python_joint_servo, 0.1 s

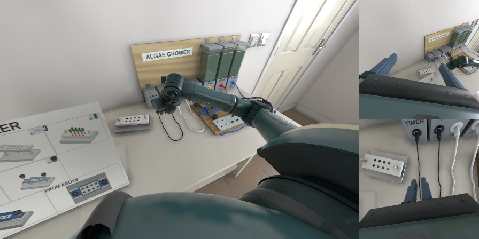R joints 60 40 -58 110 -132 88 50, 533 -162 962, 51 7 -86, 13 -99 -1, 12. L joints 98 54 -35 122 -97 86 23, 413 173 1360, 82 -46 -35, -56 -79 -26, 110. Torso joints 394. Base. Head -26 43. Camera 103 -36 1327, 65 -32 -69, -44 -90 0
right.servo_j([1.044, 0.706, -1.008, 1.923, -2.302, 1.536, 0.867])
right.gripper.move(0.012)
left.servo_j([1.713, 0.946, -0.608, 2.135, -1.698, 1.500, 0.402])
left.gripper.move(0.110)
torso.move(0.394)
base.move(0.000, 0.000, 0.000)
head.move(-0.457, 0.759)

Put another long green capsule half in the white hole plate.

right.servo_j([0.968, 0.894, -0.947, 2.052, -2.280, 1.529, 0.937])
right.gripper.move(0.021)
left.servo_j([1.714, 0.946, -0.609, 2.136, -1.698, 1.501, 0.403])
base.move(0.000, 0.000, 0.001)
